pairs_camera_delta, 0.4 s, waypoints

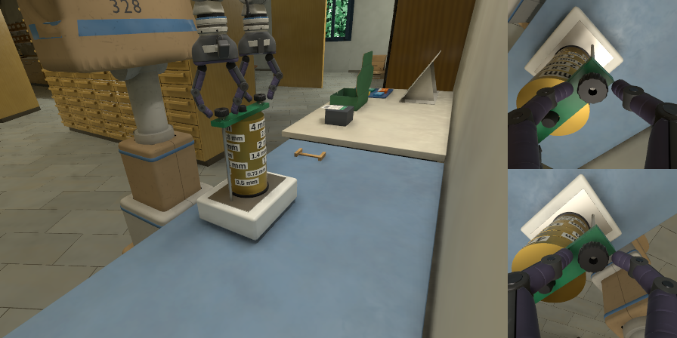R -71 -131 606, 6 90 44, -95 18 -24, 40, tips 0 -29 146, 0 28 147. L 15 -193 720, 6 90 44, 97 -16 20, 40, tips 0 28 146, 0 -28 147. Base. Camera 461, -6 -89 -44

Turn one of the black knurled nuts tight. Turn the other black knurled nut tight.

R: position x=+0 y=+1 z=+0 rotation rx=-3.1 ry=-46.0 rz=-22.5 grip=-1 thumb thumb_x=+0 thumb_y=+0 thumb_z=+0 index index_x=+0 index_y=+0 index_z=+0 | L: position x=+0 y=+0 z=-1 rotation rx=-3.0 ry=-45.8 rz=-22.5 grip=+1 thumb thumb_x=+0 thumb_y=+0 thumb_z=+0 index index_x=+0 index_y=+1 index_z=+0 | base forward=+0 left=+0 turn_left=+0.0
